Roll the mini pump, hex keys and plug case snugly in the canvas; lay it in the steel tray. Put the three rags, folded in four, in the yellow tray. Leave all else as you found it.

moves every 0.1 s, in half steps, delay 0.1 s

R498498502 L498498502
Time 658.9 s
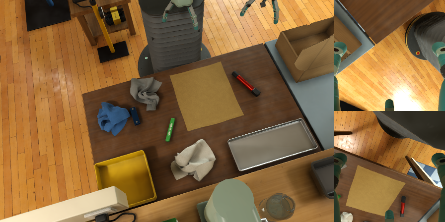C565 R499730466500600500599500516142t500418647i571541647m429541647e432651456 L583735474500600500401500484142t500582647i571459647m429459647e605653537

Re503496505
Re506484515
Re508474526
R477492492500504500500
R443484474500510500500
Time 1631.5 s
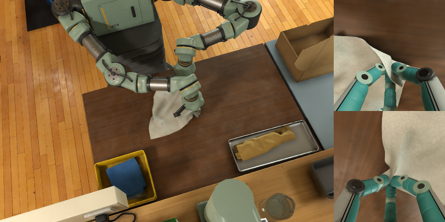C565 R509780378513599503476500597002t500491646i506506645m494507646e433729395 L497778413494600494562508578000t500512647i505498649m495499648e561713451

R457442481509518510500 L488450496499500496500
R455440480509518510500 L489448494
R455440480509518510500 L489448494499500496500
R455438480509518510500 L491448494
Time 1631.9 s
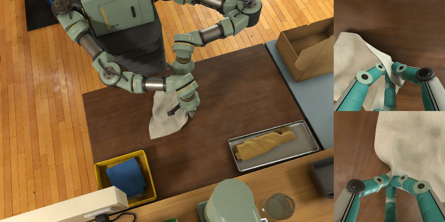C565 R503772376509599506485495599002t500491646i506507646m494507646e431723392 L496771412496600493563508578000t500512647i505498649m495499648e560708449

R455438478507520509500 L490448496498500498500
R455440480509520510500 L491448494498500498500
R457440481509518510500 L489448494499500496500
R455440480509518510500 L489448494499500496500
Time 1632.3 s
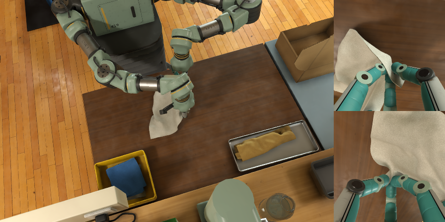C565 R497763372505599510496490599002t500491646i506507646m494507646e428717390 L495763411497600493563507577000t500512647i505498649m495499648e558701448

R455438480507520509500 L491446492499502496500
R448436481506526503500 L494442485497508495500
R442434482503534496500 L500438474495516493500
R436432481500540490500 L504434466495522491500
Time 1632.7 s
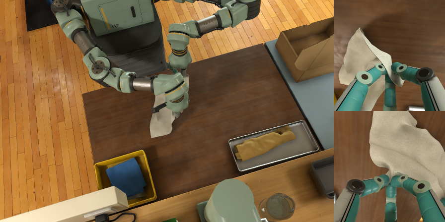C565 R490754369502599513507487599002t500491646i506507646m494507646e425710388 L494756410499600492564507577000t500512647i505498649m495499648e556695446

R434430481498544486500 L505432460496526489500
R434430483498546486500 L507432459496528489500
R434430483498546486500 L507434459494528489500
R434430485500546486500 L509432461493526491500
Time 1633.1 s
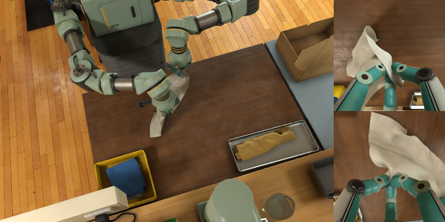C565 R481744366511599511528486595002t500491646i506507646m494507646e410704381 L495746404503599489573505568000t500512647i505498649m495499648e554689445

R436432485498544486500 L509434459493526491500
R445438487496542487500 L512438455491528490500
R458446487492540488500 L513446449489528490500
R469452489489538490500 L517452446488528490500
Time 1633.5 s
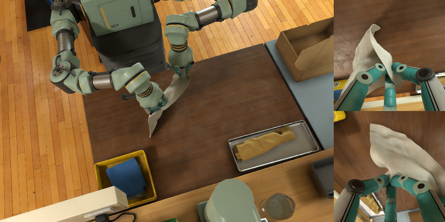C565 R472734363520598506548484586002t500491646i506507646m494508646e395699377 L497736397506599485582504557000t500512647i505498649m495499648e552684444

R475454490488536490500 L517454444487528492500e492510485
R477454492486536489500 L519456444485528491500e493516483
R475456492486536489500 L517456444485530491500
R477456492486536489500 L517456444485530491500
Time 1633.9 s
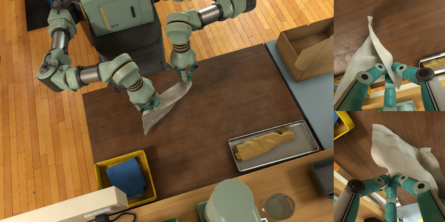C565 R468727360526597495564486576002t500491646i506507646m494508646e388694377 L500729388507597478590503543000t500512647i505498649m495499648e550684443

R477458492488534490500 L517458446487528492500
R483468493489526492500 L513468462491520492500
hold
L501492492496504497500
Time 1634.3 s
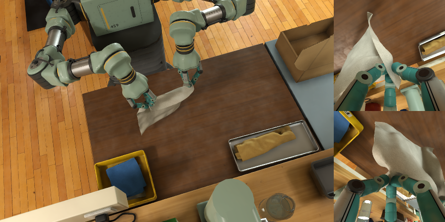C565 R465721359529594483576488564002t500491646i506507646m494508646e382690377 L502723379507595470596502529000t500512647i505498649m495499648e550686441

hold
R498496502
hold
hold
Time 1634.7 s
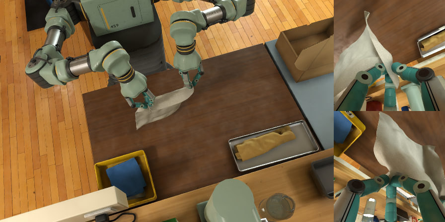C565 R465720358529594481578488562002t500491646i506507646m494508646e382689377 L503722378508595469596501527000t500512647i505498649m495499648e549686441

hold
hold
hold
hold
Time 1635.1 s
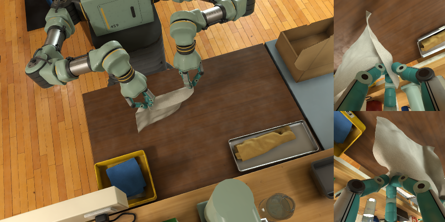C565 R464720358529594481578488562002t500491646i506507646m494508646e382689377 L503722378508595469596501527000t500512647i505498649m495499648e549686441

hold
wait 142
L500496502495514503500
L502496502491530505500
L503498505487542506500
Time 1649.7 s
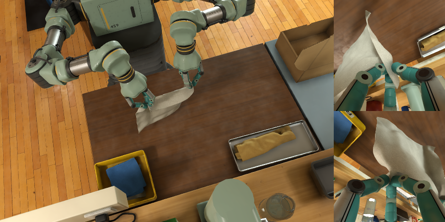C565 R464720358529594481578488562002t500491646i506507646m494508646e382689377 L503722378507595469596501526000t500512647i505498649m495499648e550686441

L505498505485546506500
L503498505485548508500
L504498503485548508500
L504498503483548507500
